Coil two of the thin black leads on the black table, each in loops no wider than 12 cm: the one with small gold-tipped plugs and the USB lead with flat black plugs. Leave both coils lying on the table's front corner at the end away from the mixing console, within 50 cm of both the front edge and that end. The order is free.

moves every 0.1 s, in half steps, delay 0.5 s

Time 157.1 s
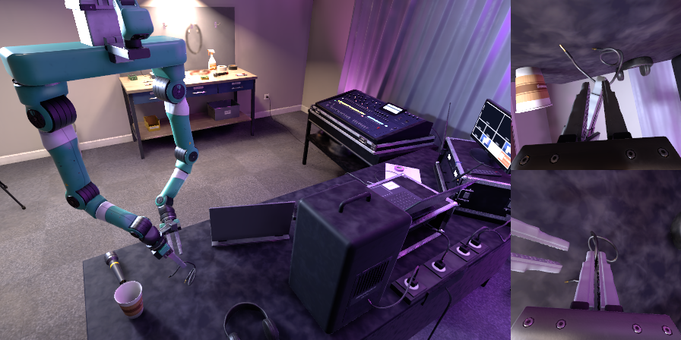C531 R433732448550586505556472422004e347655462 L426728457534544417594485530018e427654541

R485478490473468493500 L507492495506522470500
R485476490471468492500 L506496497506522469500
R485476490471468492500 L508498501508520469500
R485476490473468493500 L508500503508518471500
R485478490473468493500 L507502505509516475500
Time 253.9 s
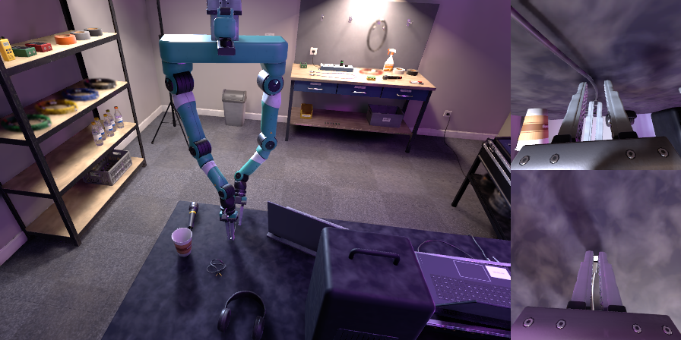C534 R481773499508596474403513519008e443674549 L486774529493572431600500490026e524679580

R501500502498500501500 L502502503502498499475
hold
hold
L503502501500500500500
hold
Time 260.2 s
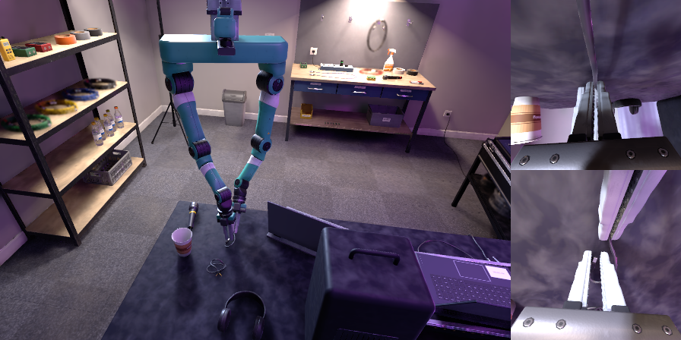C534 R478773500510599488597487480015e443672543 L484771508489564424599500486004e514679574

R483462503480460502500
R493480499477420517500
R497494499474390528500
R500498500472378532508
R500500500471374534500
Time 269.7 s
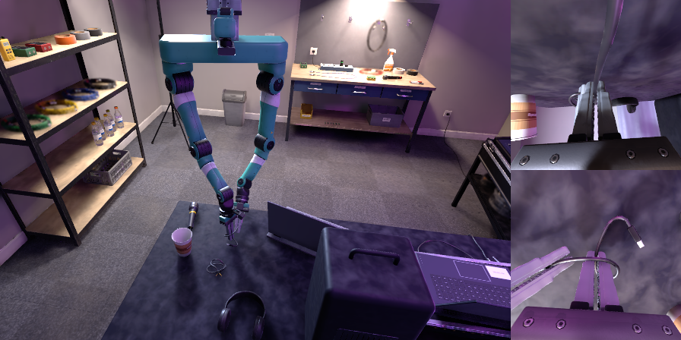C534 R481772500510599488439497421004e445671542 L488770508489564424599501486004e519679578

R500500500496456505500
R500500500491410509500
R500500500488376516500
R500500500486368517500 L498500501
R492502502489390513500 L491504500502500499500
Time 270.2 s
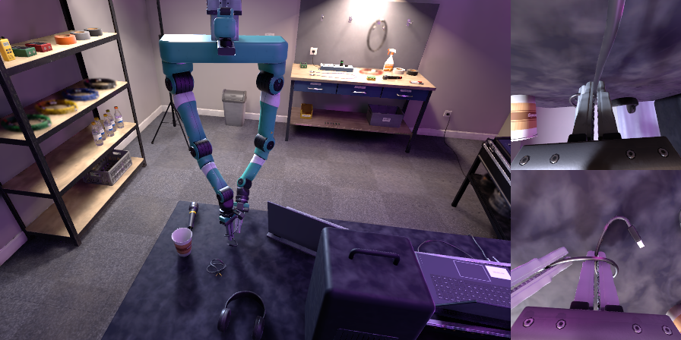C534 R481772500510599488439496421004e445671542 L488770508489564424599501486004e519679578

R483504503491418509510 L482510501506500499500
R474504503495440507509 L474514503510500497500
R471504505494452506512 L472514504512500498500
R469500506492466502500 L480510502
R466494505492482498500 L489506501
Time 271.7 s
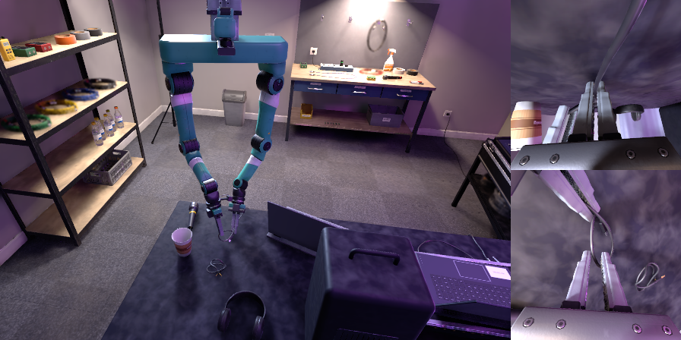C534 R468763501524593473541465415016e424679566 L483772508490569429599500486004e515679575

R499500498467380539500
R500500500465380540500
R500500500466380542500
R500500500466380542500
R502500499468380541500
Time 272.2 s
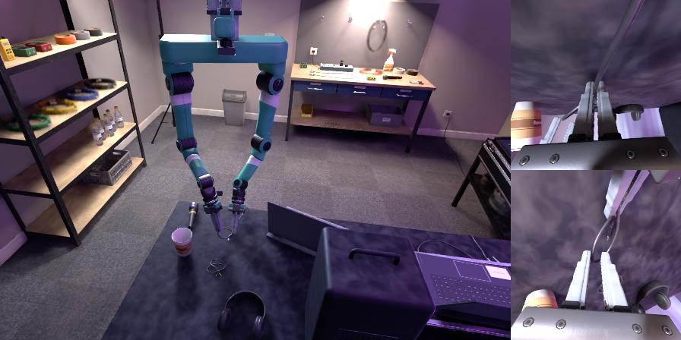C534 R467761502526592470591466475023e422679568 L483772509490569429599500486004e515679575

R500500500467380539500
R500500500467380539500 L501500502
R500500500465380540500 L499500503
R500500500465380540500 L499500507502500499500
R500500500465380540500 L499500507
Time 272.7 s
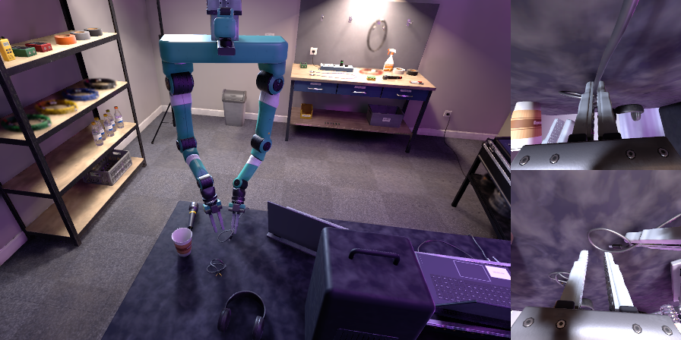C534 R467761502526592470580497560024e423679568 L483772508490569429599500486004e515679575

R500500500467380539500 L500500509
R500500500467380539500 L500500509503500501500
R500500500465380540500 L500500509
R500500500465380540500 L499500507
R500500500465380540500
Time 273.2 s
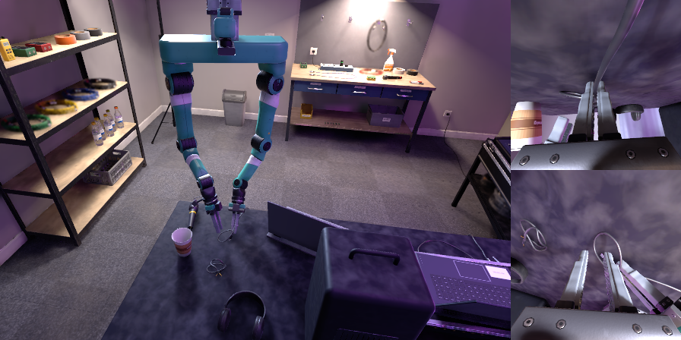C534 R467761502526592470504530595024e422679568 L483772509490570429599500486004e515679575

R500500500468386538500 L499500503
R500500500477418529500
hold
hold
hold
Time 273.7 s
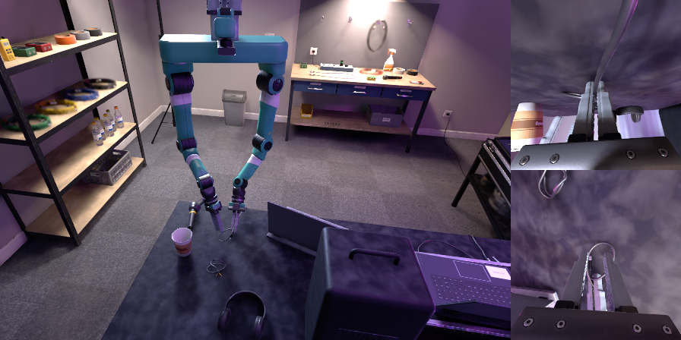C534 R467761502526592470424539553024e422679568 L483772511490571430599500486004e516679576

hold
hold
hold
R528504496503500501500 L502500499
R554510491505500504500 L504500495
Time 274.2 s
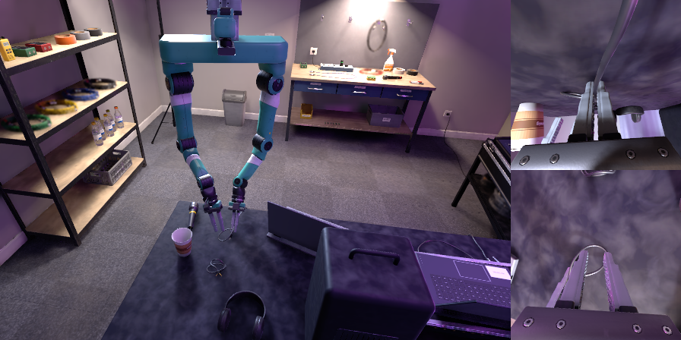C534 R467761502526592470405530510024e423679568 L483772511490571430599500486004e516679576

R569522489509498509500 L505500493
R563532490517500514500 L507500492
R541540496525500520500
R521540497530500525500
R509534500524500519500
R502526499
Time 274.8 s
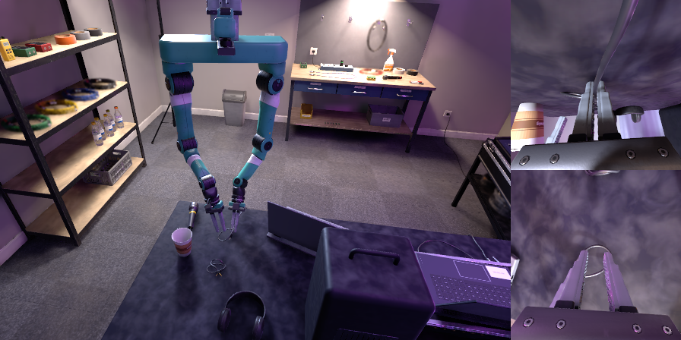C534 R471761501525592471405529510024e424679565 L483772511490571430599500486004e516679576

R498516501507500505500
R498508501
hold
R500500500500500500476
hold
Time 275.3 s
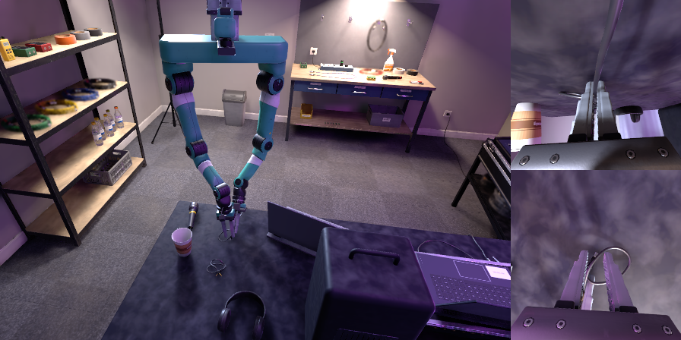C534 R479770500512598486402513513024e441673545 L484772510490570430599500486004e517679576

hold
hold
hold
hold
hold
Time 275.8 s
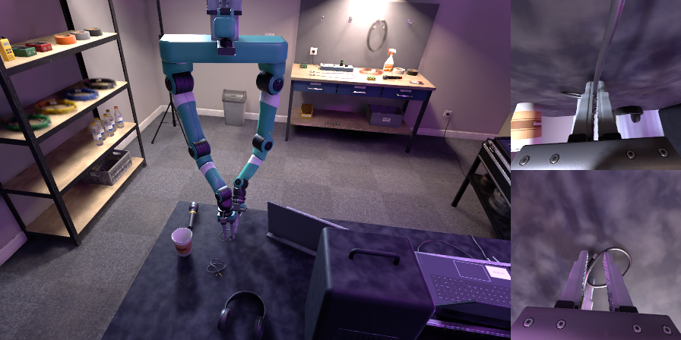C534 R479771500510599488402512513014e443672544 L484773510490571430599500486004e517679576

hold
R506506499497500502500 L501500506500500500522
R511510499494498501500 L503502514
R512508498488496502500 L508504530500502500500
R509504500481496503500 L510506543
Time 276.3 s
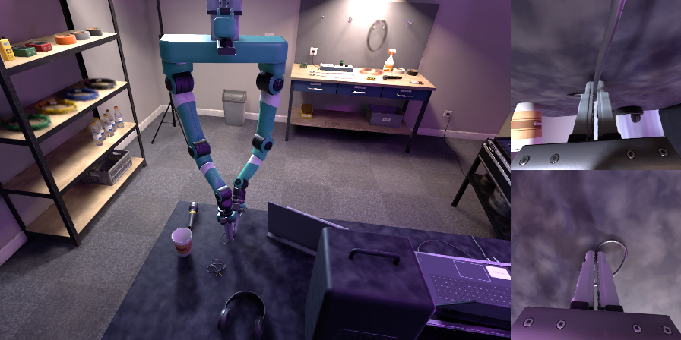C534 R479771500510599488402512513004e442672544 L484773510490571430599500486004e517679576

R503502501477496504500 L510506551502502499500
R501500502475496505500 L510506556502502499500
R500500500475494505500 L509504554502502499500
R500500500475494505500 L509502557503504501500
R500500500473494506500 L510502568
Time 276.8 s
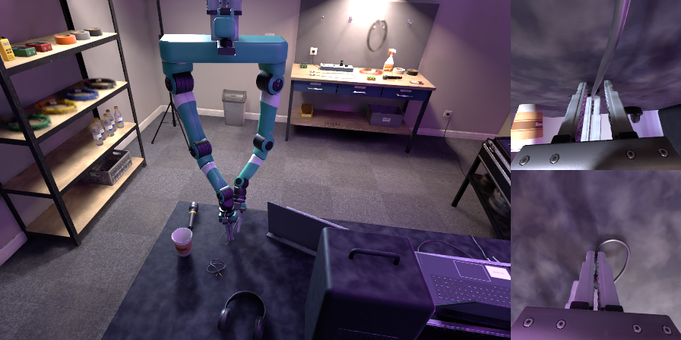C534 R481772499509598483401511511004e444672544 L485773514489571430599500485026e519679578

R499500503472494507500 L511502578502504499500
R501500502478494505500 L510502568502504499500
L507502549
hold
L501502511
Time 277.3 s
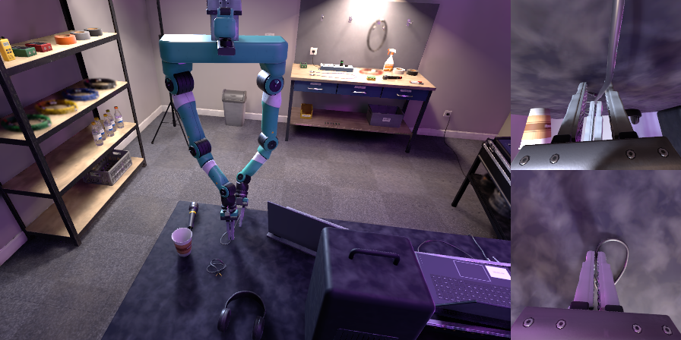C534 R481772499507594466401509506004e442675551 L487774526488571431599500484026e525679581

hold
L502502503502500499474
hold
hold
hold
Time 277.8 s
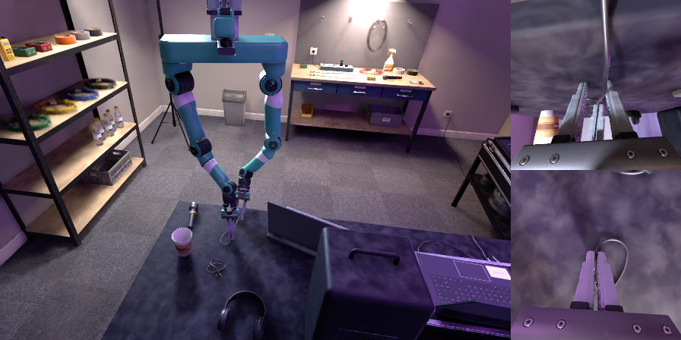C534 R481772499506590457400507502004e442675553 L488774535487571431598500482026e529679580

hold
hold
R499500498502500499500 L499500498
R499498498513508495500 L500494500
R499496498525516491500 L500486500
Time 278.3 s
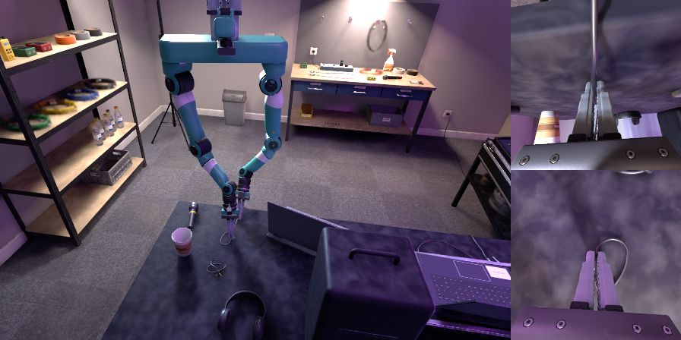C534 R481772500506590457400507502004e442675553 L488774536487572432598500482004e529679580

R502494499533522486500 L502482499
R502496499538524486500 L506482499
R501498497539526488500 L508486498498498501500
R501498497539532488500 L514492497
R502498495531560485500 L525494491498498501500
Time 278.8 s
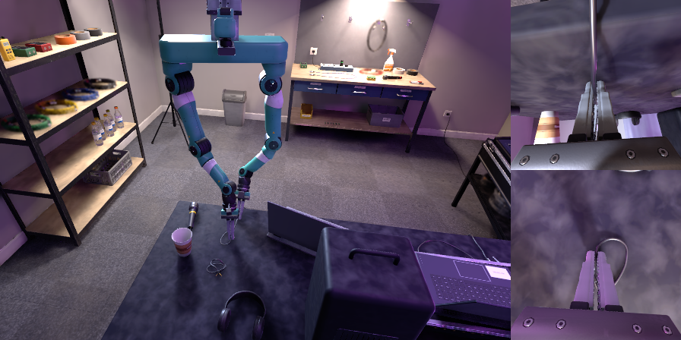C534 R481772500506592460400509505004e442675553 L488773536488572432598500482004e529679580

R500498496523594483500 L537492484498498501500
R501500497516620484500 L545492475498498501500
R499500498514630483500 L544490469498498501500
R499500498514634483500 L540492462496496500500
R500500500514634483500 L533492457
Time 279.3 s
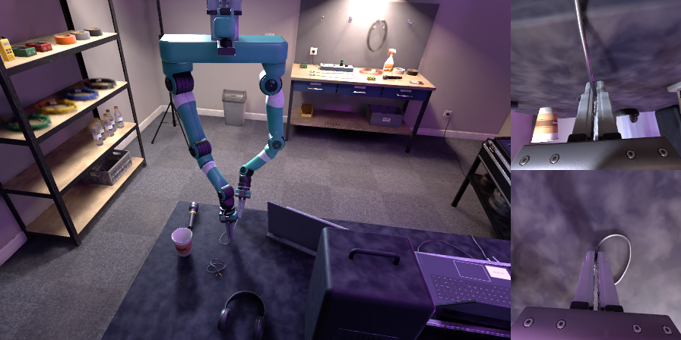C534 R481772500510599486406514532004e444672543 L490770535488572431598500483004e534678581

R500500500515634485500 L526494451
R500500500515634485500 L519496448497498499500
R500500500514634483500 L513498445496498500500
R500500500514634483500 L507500443
R500500500514634483500 L502500446
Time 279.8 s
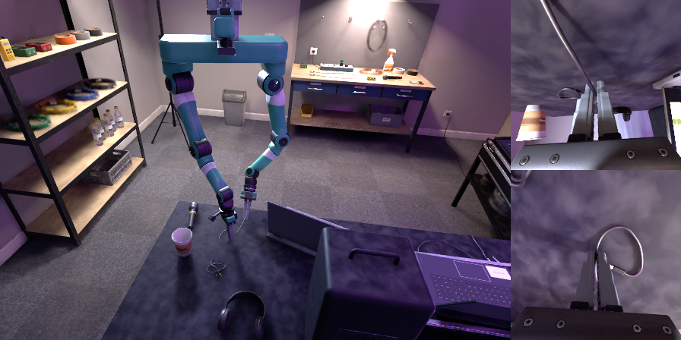C534 R481772500511599488460515590004e444671542 L498769529489571430599500484004e539677586

R502500499514634483500 L494498448498500501500
R502500499514636483500 L486498450497500502500
R500500500514636483500 L479500454
R500500500515634482500 L471500461497500499500
R500500500515634482500 L467500466497500499500
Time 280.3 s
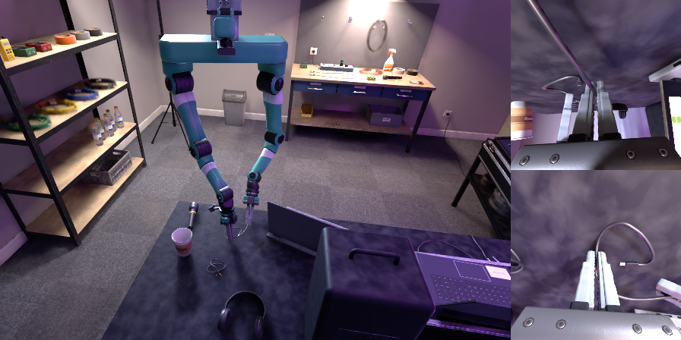C534 R481772500510599488553505585004e444671542 L501768518490569428599500486004e532677592

R500500500514634483500 L465500474
R500500500514634483500 L463500479498500501500
R500500500514634483500 L461500487498500501500
R500500500514634483500 L462500494498500501500
R500500500514636483500 L469500497498500501500
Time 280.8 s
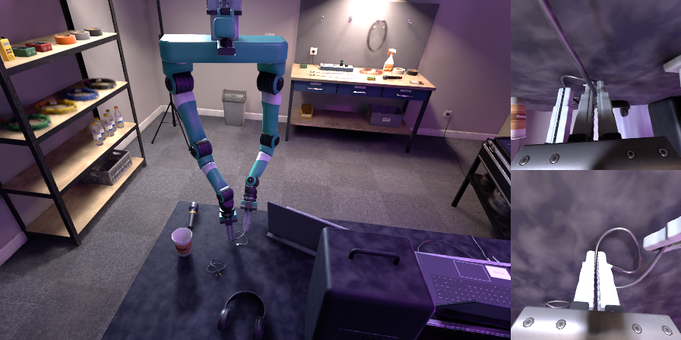C534 R481772500510599488599490504004e445671542 L497768509489568427599500486004e526679586

R500500500514636483500 L478500501498500501500
R500500500514634483500 L486502508497500499500
R500500500514634483500 L491502512496500500500
R500500500514634483500 L497502515
R500500500514628483500 L502502515
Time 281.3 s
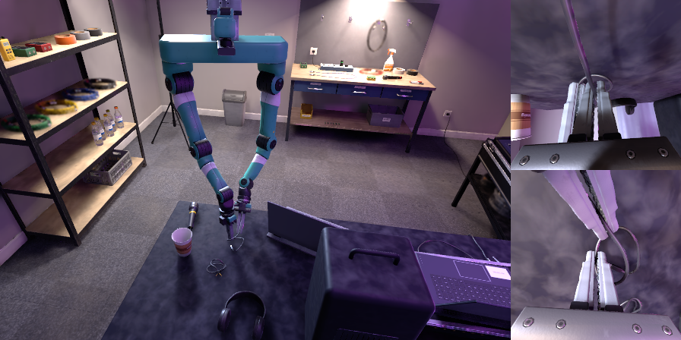C534 R481772499510599488558484420004e445671542 L490768505489566426599500486004e521679580

R500500500509592488500 L504502511
L505502509500500500500
R501498497502520499500 L506502506
R501498497500506500500
hold
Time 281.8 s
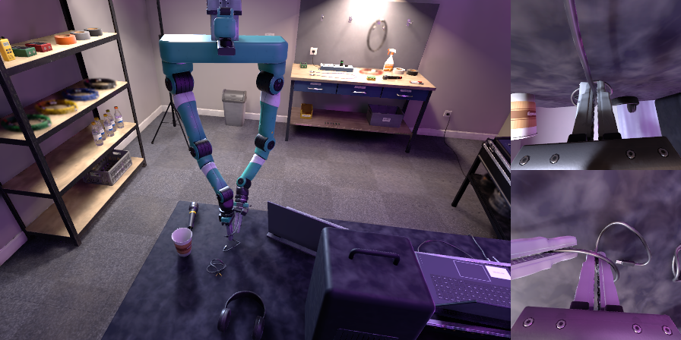C534 R481772500510599488457494410004e445671542 L487768507489564424599500486004e520679579

hold
hold
R500500500
hold
hold
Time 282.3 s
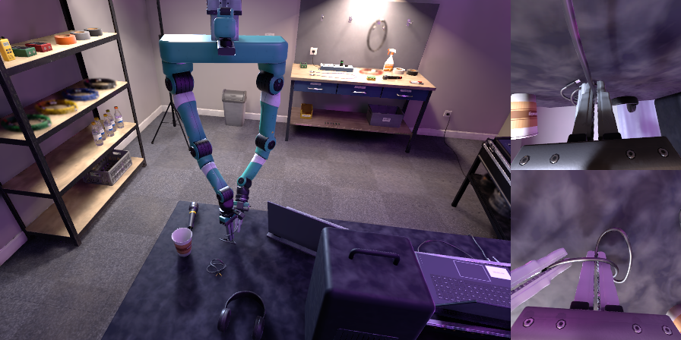C534 R481772500510599488438497421004e445671542 L488768508489564424599500486004e520679579

R500500500496456505500
R500500500491410512500
R500500500488376516500
R498500501486368517500 L497500499
R491502500489390513500 L489508501504500500500
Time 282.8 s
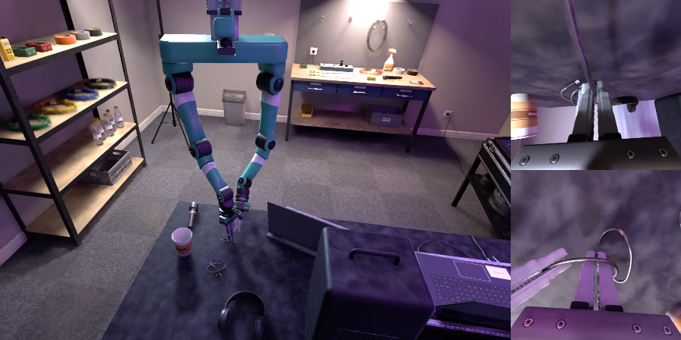C534 R481772500510599488438497421004e445671542 L488769508489564424599500486004e520679579

R481504503491418509510 L480516502508500498500
R474504503495440507509 L474522503512500498500
R471504505494450506508 L473522501515500498500
R470500503494466501500 L480516502
R466494505492482498500
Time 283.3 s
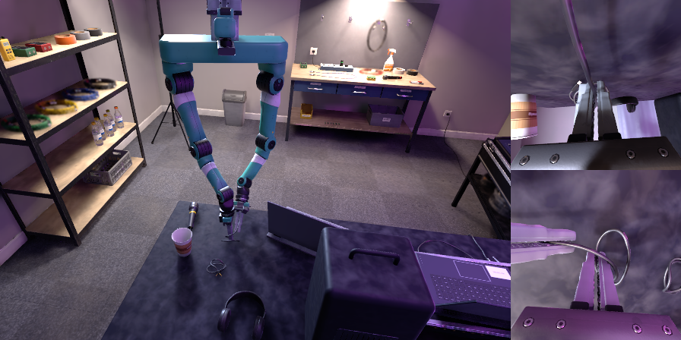C534 R481772500510599488509487401004e444671542 L487769508489565425599500486004e520679579

R462476505485494490500
R458458507480498484500
R461444508474500478500
R467438507472494479500
R480452504469462494500
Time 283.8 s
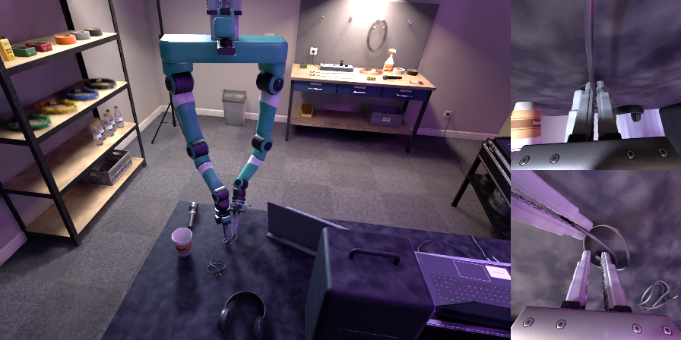C534 R475772500512598487541483410016e438674547 L483773509490571430599500486004e515679575

R491472500468426513500
R497490499466398530500
R499498498466386537508
R500500500467380539500
R500500500467380539500
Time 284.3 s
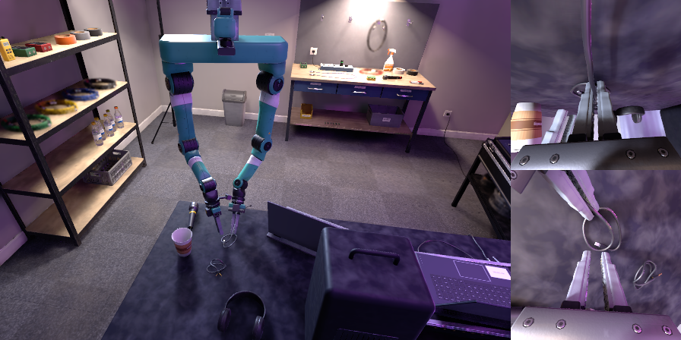C534 R467762502525593472544464418016e424679566 L483773509490571430599500486004e515679575

R500500500467380539500
R500500500465380540500
R500500500465380540500
R500500500466380542500
R500500500468380541500
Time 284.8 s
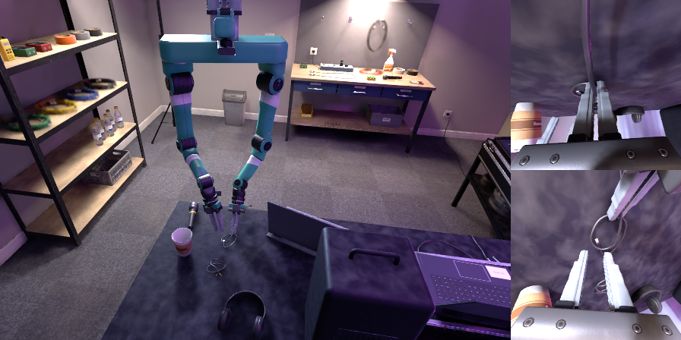C534 R467761502526592470591466475024e422679568 L483773509490571430599500486004e515679575

R500500500468380541500
R500500500467380539500
R500500500465380540500 L501500502
R500500500465380540500 L502500503502500499500
R500500500465380540500 L503500505
